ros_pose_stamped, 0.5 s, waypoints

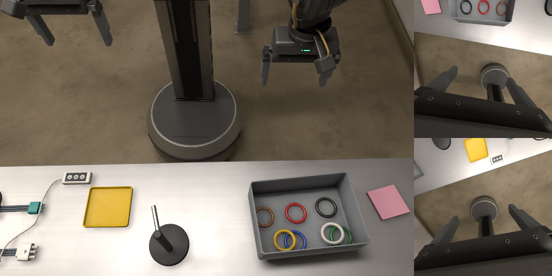R 518 -98 382, 0 0 -100, 0 -100 0, 110. L 536 337 289, 0 0 -100, 0 -100 0, 110. Camera 972 208 799, -49 -8 -87, -6 100 -5
right_pose: {position: {x: 0.5181, y: -0.0981, z: 0.3817}, orientation: {x: -1.000, y: 0.000, z: 0.000, w: 0.000}}
right_gripper: {position: 0.1100}
left_pose: {position: {x: 0.5362, y: 0.3367, z: 0.2889}, orientation: {x: -1.000, y: 0.000, z: 0.000, w: 0.000}}
left_gripper: {position: 0.1100}

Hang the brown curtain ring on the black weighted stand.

left_pose: {position: {x: 0.5365, y: 0.3368, z: 0.2785}, orientation: {x: -1.000, y: 0.000, z: 0.000, w: 0.000}}
